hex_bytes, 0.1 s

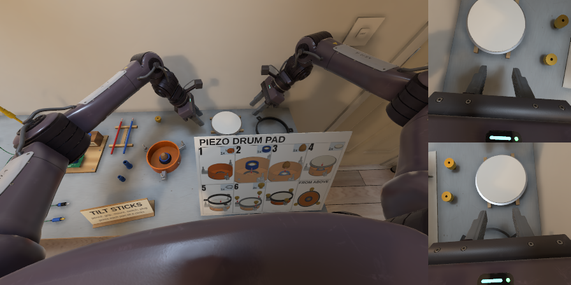R 166 511 490, -53 85 -5, -5 3 100, 44. L -59 539 458, 47 88 7, 15 -1 -99, 44. Base. Camera 1426, 0 85 53, 100 0 0

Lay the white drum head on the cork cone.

7CC8198CF8087A57FB9A280E7CA8AE7EE7DD84D9A0800800800
